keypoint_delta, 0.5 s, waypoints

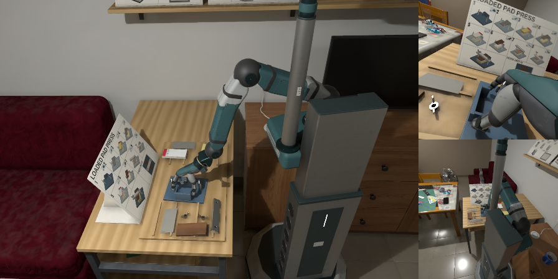R -154 1048 954, -13 92 -37, -94 0 33, 51, tips 13 2 124, 15 92 126, 6 44 64. Base. Camera 1099, -3 63 78, 100 4 0

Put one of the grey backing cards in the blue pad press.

R499491501505499498496500501t502498500i499501500m500499511 B500500500
